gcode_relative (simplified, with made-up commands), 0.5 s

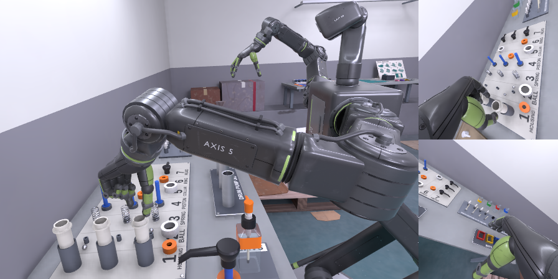R 328 -343 335, 0 0 -100, 100 0 0, 96, tips 15 -12 123, 21 106 124, 4 106 125, -13 107 122, -28 104 102. L 530 426 142, -1 1 -100, -86 51 1, 24, tips 15 -20 124, 15 -74 126, 7 -44 74, -10 -40 66, -22 -39 60. Base. Camera 313 822 413, 16 -94 -31, -99 -15 -4

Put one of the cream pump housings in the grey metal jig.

T2 G91 G1 X0.1 Y-0.2 Z-18.6
